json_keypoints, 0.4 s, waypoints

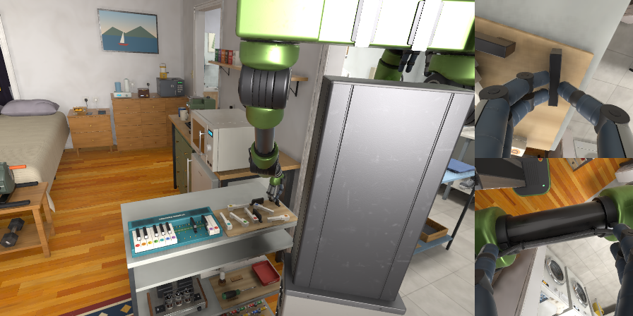R 274 -200 1611, 0 0 -100, 100 0 0, 126, tips 0 -75 146, 12 74 147, -12 74 147. L 673 134 894, 0 0 -100, 70 -71 0, 7, tips 0 12 145, 12 -12 146, -12 -11 147. Base. Camera -619 191 1641, 92 12 -38, 15 -99 6
{"right": {"points": [274.5, -200.1, 1731.5, 201.2, -200.0, 1611.6, 347.3, -200.0, 1611.4], "thumb": [0.0, -74.9, 145.6], "index": [11.5, 73.6, 146.7], "middle": [-11.5, 73.6, 146.7]}, "left": {"points": [672.8, 134.7, 1014.2, 682.2, 124.6, 894.3, 663.2, 143.7, 894.2], "thumb": [0.0, 12.4, 144.7], "index": [11.5, -12.2, 146.2], "middle": [-11.5, -11.2, 146.5]}, "base": [0.0, 0.0, 0.000]}

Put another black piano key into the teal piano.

{"right": {"points": [274.2, -200.0, 1731.5, 201.0, -200.0, 1611.6, 347.1, -200.0, 1611.4]}, "left": {"points": [670.6, 136.8, 1058.9, 677.5, 129.2, 939.0, 663.4, 143.4, 938.9], "thumb": [0.0, 0.9, 140.1], "index": [11.5, -2.5, 142.5], "middle": [-11.5, -1.0, 142.5]}, "base": [-0.2, 0.0, 0.000]}
